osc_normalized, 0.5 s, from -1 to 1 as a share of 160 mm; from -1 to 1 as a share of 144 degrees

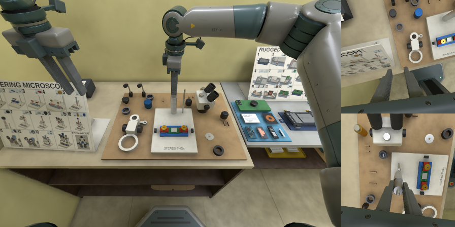R 612 -15 187, 0 0 -100, -100 9 0, 24. L 467 297 300, 0 0 -100, -11 -99 0, 32. Base. Head 0 48. Camera 135 1 560, 67 0 -74, 0 -100 0

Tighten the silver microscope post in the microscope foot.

[0.000, 0.008, -0.009, 0.000, 0.000, 0.115, 0.39, 0.000, 0.000, 0.000, 0.000, 0.000, 0.000, 0.49, 0.000, 0.000, 0.000, 0.000, 0.000]
